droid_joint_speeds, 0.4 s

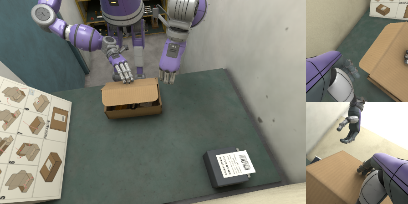R joints 81 12 -111 95 -38 -61 113, 493 166 968, 64 43 -64, 53 36 77, 96, tips 15 -10 123, 21 104 125, 4 105 125, -13 105 121. L joints 74 46 -28 81 59 -99 5, 540 339 1096, -27 0 -96, -95 18 26, 44, tips 15 -17 124, 21 -76 125, 4 -76 126, -12 -77 121. Torso joints 501. Base. Camera 959 355 1557, -52 -9 -85, -13 99 -3

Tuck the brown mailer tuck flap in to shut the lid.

[0.00, 0.00, 0.00, 0.00, 0.00, 0.00, 0.00, 0.00, 0.000, 0.000, 0.000, 0.000, 0.000, 0.000, -0.001, -0.003, -0.001, 0.000, 0.000, 0.000, 0.15, -0.18, -0.07, -0.17, 0.14, 0.22, -0.92, 0.55, 0.000, 0.000, 0.000, 0.000, 0.000, 0.000, 0.000, 0.000, 0.000, 0.000, 0.000, 0.000, 0.000, 0.000, 0.000, 0.000]
